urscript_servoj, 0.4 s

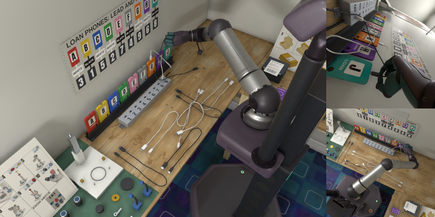R joints 20 73 -25 60 -67 -90 -21, 741 -168 181, 95 19 -25, -15 97 17, 0, tips 17 35 106, 19 50 108, 6 44 74, -10 40 66, -22 39 60. Torso joints 685. Base. Camera -175 810 1168, 45 -47 -76, -72 -69 0
servoj([0.3498, 1.2798, -0.4329, 1.0443, -1.1668, -1.5789, -0.3650])
rq_move(255)
set_thumb([0.017, 0.035, 0.106])
set_index([0.019, 0.050, 0.108])
set_middle([0.006, 0.044, 0.074])
set_ring([-0.010, 0.040, 0.066])
set_little([-0.022, 0.039, 0.060])
set_torso([0.685])
set_base([0.000, 0.000, 0.0000])

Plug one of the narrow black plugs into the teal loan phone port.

servoj([0.3545, 1.3021, -0.4288, 1.0295, -1.1638, -1.5776, -0.3710])
set_thumb([0.018, 0.043, 0.103])
set_index([0.020, 0.044, 0.104])
set_middle([0.006, 0.044, 0.069])
set_ring([-0.010, 0.040, 0.061])
set_little([-0.020, 0.039, 0.056])
set_base([0.000, 0.000, 0.0001])
